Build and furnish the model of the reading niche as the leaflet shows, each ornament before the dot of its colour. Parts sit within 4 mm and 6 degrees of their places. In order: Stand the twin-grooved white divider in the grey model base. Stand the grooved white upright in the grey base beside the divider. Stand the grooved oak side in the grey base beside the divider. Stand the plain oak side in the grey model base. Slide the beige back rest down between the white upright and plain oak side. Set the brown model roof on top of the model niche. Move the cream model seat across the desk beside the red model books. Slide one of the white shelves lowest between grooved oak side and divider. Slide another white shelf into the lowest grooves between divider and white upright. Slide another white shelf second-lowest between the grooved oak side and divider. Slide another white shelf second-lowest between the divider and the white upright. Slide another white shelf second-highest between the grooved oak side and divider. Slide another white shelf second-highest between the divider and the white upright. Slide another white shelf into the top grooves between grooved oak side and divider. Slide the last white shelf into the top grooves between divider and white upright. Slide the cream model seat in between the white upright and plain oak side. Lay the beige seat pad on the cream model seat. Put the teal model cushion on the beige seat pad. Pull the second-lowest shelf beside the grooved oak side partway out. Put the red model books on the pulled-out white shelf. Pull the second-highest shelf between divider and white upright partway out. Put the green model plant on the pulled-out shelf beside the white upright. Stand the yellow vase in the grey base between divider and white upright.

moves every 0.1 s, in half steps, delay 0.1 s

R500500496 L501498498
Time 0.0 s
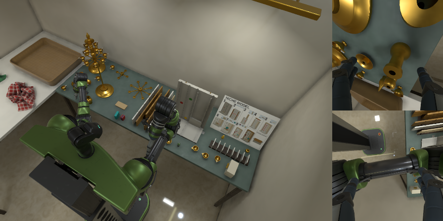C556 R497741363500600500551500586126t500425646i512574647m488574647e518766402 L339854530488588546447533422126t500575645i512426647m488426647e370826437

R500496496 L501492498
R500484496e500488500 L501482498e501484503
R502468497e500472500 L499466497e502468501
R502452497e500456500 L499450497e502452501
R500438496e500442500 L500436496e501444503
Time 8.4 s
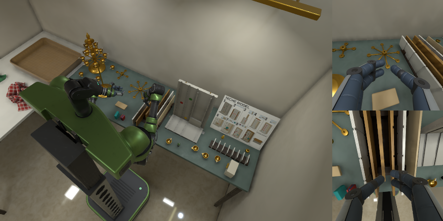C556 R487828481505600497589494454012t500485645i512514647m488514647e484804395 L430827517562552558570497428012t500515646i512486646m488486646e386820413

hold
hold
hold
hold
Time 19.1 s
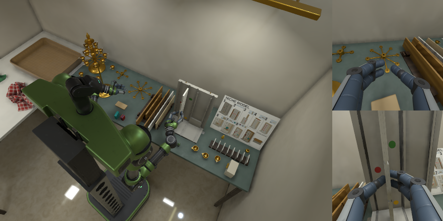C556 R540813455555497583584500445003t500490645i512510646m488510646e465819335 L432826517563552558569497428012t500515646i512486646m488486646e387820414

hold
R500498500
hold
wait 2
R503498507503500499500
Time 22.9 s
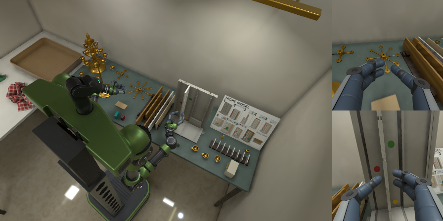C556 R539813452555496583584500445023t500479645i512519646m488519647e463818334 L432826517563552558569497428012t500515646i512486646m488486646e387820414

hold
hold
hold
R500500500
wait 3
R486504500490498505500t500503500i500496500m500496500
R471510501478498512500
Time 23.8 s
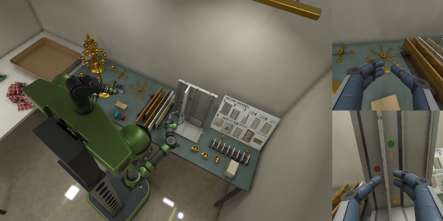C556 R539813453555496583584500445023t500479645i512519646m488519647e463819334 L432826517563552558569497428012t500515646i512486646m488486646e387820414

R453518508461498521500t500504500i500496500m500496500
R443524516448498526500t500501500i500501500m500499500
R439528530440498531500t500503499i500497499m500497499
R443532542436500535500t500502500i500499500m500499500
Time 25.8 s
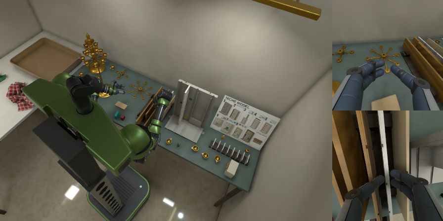C556 R505848482514599499587488452011t500485645i512514647m488513646e488805393 L432826517563551558569497428012t500515646i512486646m488486646e387820414

Rm500502501
Ri500501500
R503510495t500498501m500502501
Rm500503501
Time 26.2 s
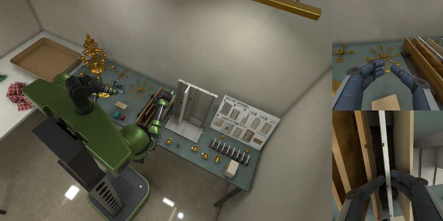C556 R504849482513599500587488453010t500486645i512514646m488513647e488805393 L431826517563551558569497428012t500515646i512486646m488486646e387820414

Rt500497501
Ri500502500
Rt500496501
Rt500496502m500504500
R505510496499500497500t500495502
R504512498499502494500
R506514499497502493500
R507516497495502492500t500495502i500503501m500505501
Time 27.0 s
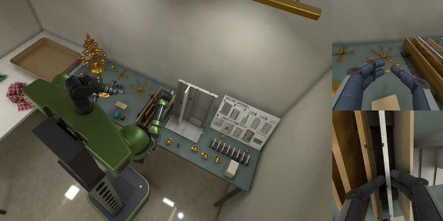C556 R504849483514599500587488453010t500486645i512514646m488513646e488805392 L431826517563551558569497428012t500515646i512486646m488486646e387820414

R507516497495500492500t500494502
hold
Rt500493503m500505502
R505518496i500502501
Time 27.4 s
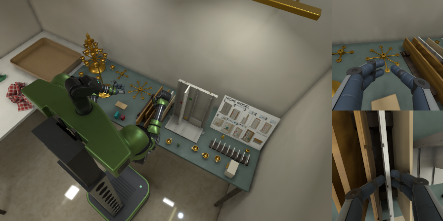C556 R504849483516599499587485453010t500486645i512514646m488514646e487805393 L431826517563551558569497428012t500515646i512486646m488486646e387820414

hold
Rt500492503m500505501
hold
Rt500491503
Rt500499502i500496500m500498500
Rt500503501i500494500m500496500
Rt500504501m500495500
Rt500499500i500499499m500501500
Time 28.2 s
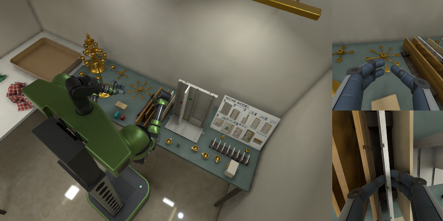C556 R505849483517599499587485453005t500490645i512512648m488512647e487805393 L432826517563552558569497428012t500515646i512486646m488486646e387820414

Rt500506497i500492496m500493497
R502510497499500497500t500514492i500485493m500487493
R502506497t500520489i500480491m500482491
R503492495502500504500i500481491
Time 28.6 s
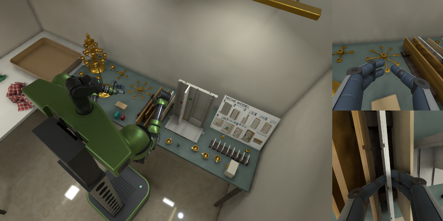C556 R505850483517598498587484453003t500491644i512512647m488511646e487805393 L432826517563551558569497428012t500515646i512486646m488486646e387820414

R503472495506500509500t500518490
R503448492509500513500
R501426487513500513500
R489412465521500508500
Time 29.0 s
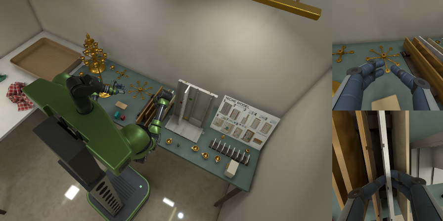C556 R505844482512599502587491452003t500491644i512511647m488511646e488805392 L432826517563552558569497428012t500515646i512486646m488486646e387820414

R478400441529498502500
R467400418540496497500
R463404404546494494500
R468414400552490492500
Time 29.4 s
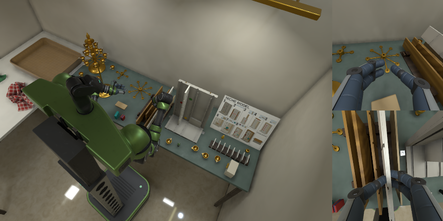C556 R502830474511598518588499452003t500491644i512511647m488511646e486810383 L432826517563551558569497428012t500515646i512486646m488486646e387820414

R478420404554486493500
R493430409554484493500
R506440412555482492500
R522450412554482489500
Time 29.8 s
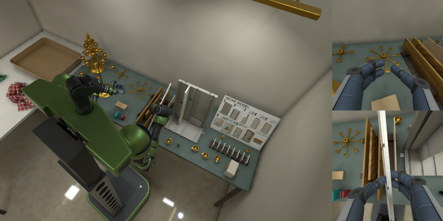C556 R499817459512587548591509460003t500491644i512511647m488511646e481818362 L432826517563551558569497428012t500515646i512486646m488486646e387820414

R534458408555484487500
R547464407554488485500
R556468403554490482500
R564474405554494477500
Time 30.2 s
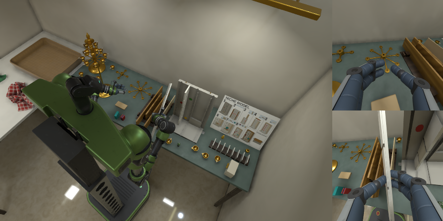C556 R506809443512564576596513474003t500491644i512511647m488511646e469819339 L432826517563551558569497428012t500515646i512486646m488486646e387820414

R571478410554498477500
R579484419553502476500
R588490430554506475500
R596500449550514472500
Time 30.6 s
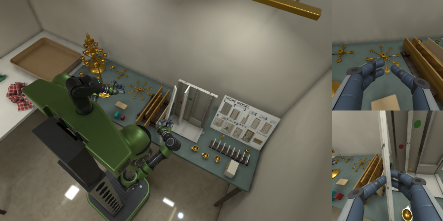C556 R517805431517540590597509477003t500491644i512511647m488511646e458818334 L432826517563551558569497428012t500515646i512486646m488486646e387820414

R603508470548520473500
R608520504541530476500
R610528536537536478500
R600538563528538482500
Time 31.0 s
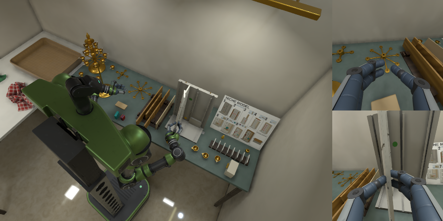C556 R536807429534509593594502465003t500491644i512511647m488511646e456818337 L432826517563552558569497428012t500515646i512486646m488486646e387820414

R587542576520536487500
R566542572513530491500
R546538559508520495500
R524528536504512498500
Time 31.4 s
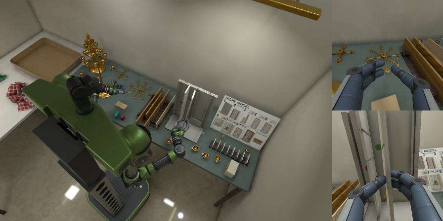C556 R549813440551498586586501449003t500491644i512511647m488511646e463819338 L432826517563552558569498428012t500515646i512486646m488486646e387820414

R510518518
hold
R499504502
hold
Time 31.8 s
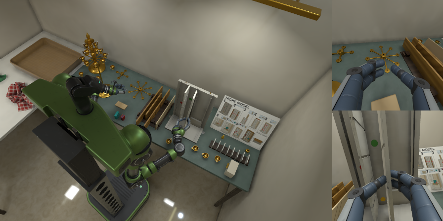C556 R551816443553497585585501447003t500491644i512511647m488511646e464819339 L432826517563552558569498428012t500515646i512486646m488486646e387820414

hold
hold
hold
R502500504503506499500
R505502510503514502500
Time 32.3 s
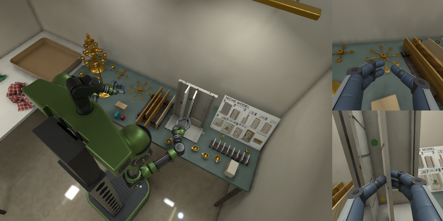C556 R551816443553497585585501447003t500491644i512511647m488511646e464819339 L432826517563552558569497428012t500515646i512486646m488486646e387820414

R506506513505518503500t500518491m500482491
R504508512505516503500
R502508504503510502500
R501506494
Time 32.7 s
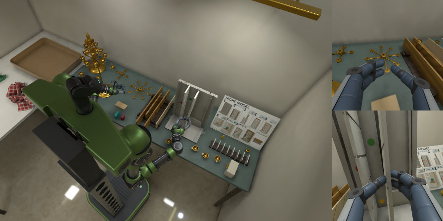C556 R552817445559496580581503441003t500491644i512511647m488511646e464819338 L432826517563552558569498428012t500515646i512486646m488486646e387820414

R500504486
R499502483
R500500481
R501500484
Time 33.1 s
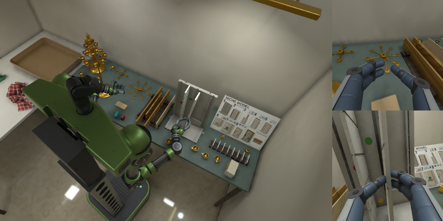C556 R552818444561496579579504439003t500491644i512511647m488511646e463819337 L432826517563552558569497428012t500515646i512486646m488486646e387820414

R500502486499502497500
R494502491
R488502497499500494500
R485500502500500493500
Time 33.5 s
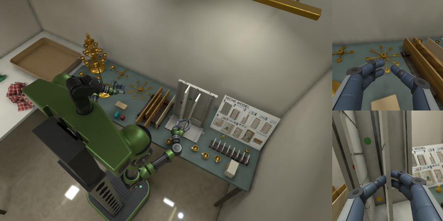C556 R552819441561496579579503439003t500491644i512511647m488510646e462818336 L432826517563552558569497428012t500515646i512486646m488486646e387820414

R486500508500500493500
R492502514501500491500
R501504522505500492500
R509504527510500492500
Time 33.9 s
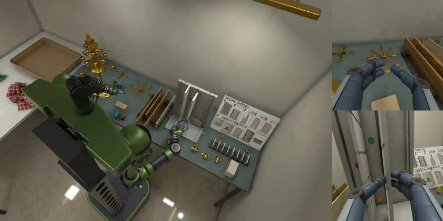C556 R550819443561493579579499439003t500491644i512511647m488511646e462819336 L432826517563552558569497428012t500515646i512486646m488486646e387820414

R511502524
R508500517507500497500
R504500509
hold
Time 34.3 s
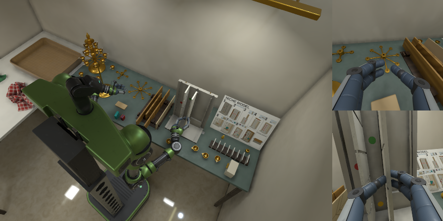C556 R552820447561488578579500439003t500491644i512511647m488511646e465819338 L432826517563552558569498428012t500515646i512486646m488486646e387820414

hold
hold
R505498508502500497500
R508498514504500498500
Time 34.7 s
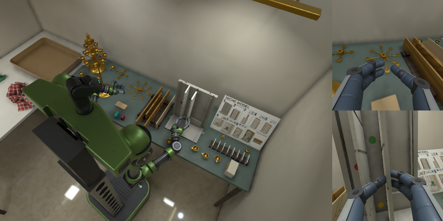C556 R552820448561487578579500439003t500491644i512511647m488511646e466819338 L432826517563552558569498428012t500515646i512486646m488486646e387820414

R510498518504500498500
R510498518
R509498515
R509496515
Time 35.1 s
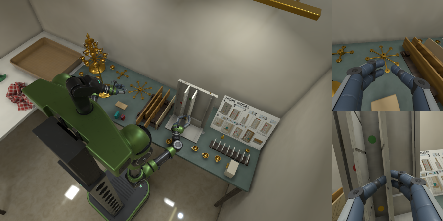C556 R554820451561486578579500439003t500491644i512511647m488511646e468819340 L432826517563552558569497428012t500515646i512486646m488486646e387820414

R508498514
R506500513497500501500
R504500509
R503500507497498501500t500517492i500481491
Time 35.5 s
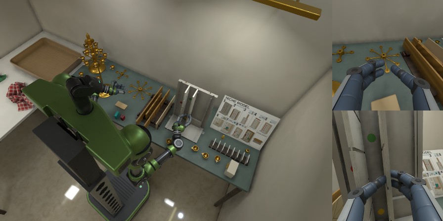C556 R555820453561487578579499439003t500491644i512511647m488511646e471820342 L432826517563552558569498428012t500515646i512486646m488486646e387820414

R502500504
hold
hold
hold
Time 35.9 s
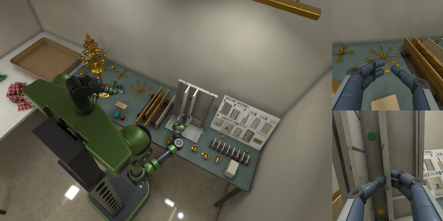C556 R555820454560487579580499439003t500491644i512511646m488511645e471820343 L432826517563551558569498428012t500515646i512486646m488486646e387820414

R502502501t500513494i500485493m500487494
R500502500t500505498i500495498m500495498
Rt500499500i500501500m500501500
R499498497t500498500i500502500m500502500
Rt500497500i500503500m500503500
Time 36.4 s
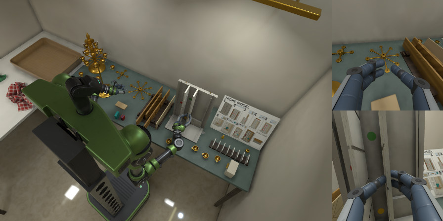C556 R555820454560487579580499439006t500489644i512513647m488512646e471820343 L432826517563552558569498428012t500515646i512486646m488486646e387820414

R498498492t500496500i500504500m500504500
R493500481t500492501i500506500m500506501
R484500469
R479498458
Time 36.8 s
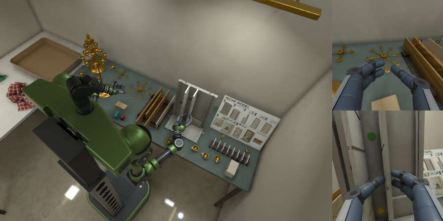C556 R555820452560487579580499439016t500484645i512517647m488517646e469819341 L432826517563552558569497428012t500515646i512486646m488486646e387820414

R475498454
R479498461t500498500
R485500474
hold
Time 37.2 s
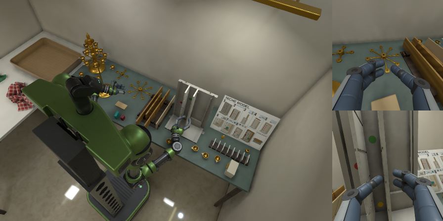C556 R551820446560487579580499439022t500480645i512519647m488519647e464819337 L432826517563551558569497428012t500515646i512486646m488486646e387820414

R497500493
hold
hold
hold
R483502501491498506500t500503500i500495500m500496500
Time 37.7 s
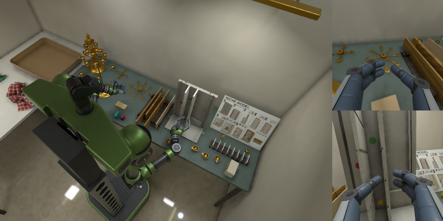C556 R551820445560487579580499439023t500479645i512520647m488519647e464819337 L432826517563552558569497428012t500515646i512486646m488486646e387820414

R466504505482494514500t500504500
R442508513467490526500m500496500
R425510522457486535500t500501500i500498499m500498499
R415512530448486541500t500505498i500495498m500495498
